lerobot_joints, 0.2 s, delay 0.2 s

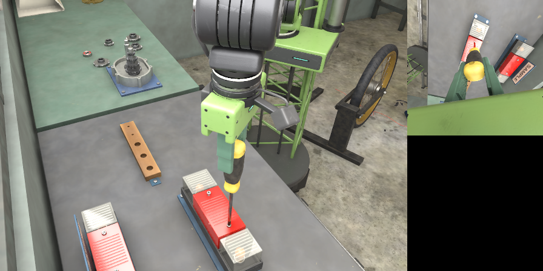R joints -13 48 59 0 72 -77, 1032 230 1177, 0 0 -100, 100 0 0, 30. Torso joints 706. Base. Camera 1406 380 1566, -68 -36 -64, -47 88 0
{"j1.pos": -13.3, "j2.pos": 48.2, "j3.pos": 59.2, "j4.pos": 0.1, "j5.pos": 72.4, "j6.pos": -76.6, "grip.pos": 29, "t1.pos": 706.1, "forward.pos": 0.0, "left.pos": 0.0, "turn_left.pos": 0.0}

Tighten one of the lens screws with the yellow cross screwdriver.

{"j1.pos": -13.3, "j2.pos": 48.1, "j3.pos": 59.7, "j4.pos": 0.0, "j5.pos": 72.1, "j6.pos": -38.6, "grip.pos": 20, "t1.pos": 706.0, "forward.pos": 0.0, "left.pos": 0.0, "turn_left.pos": 0.0}
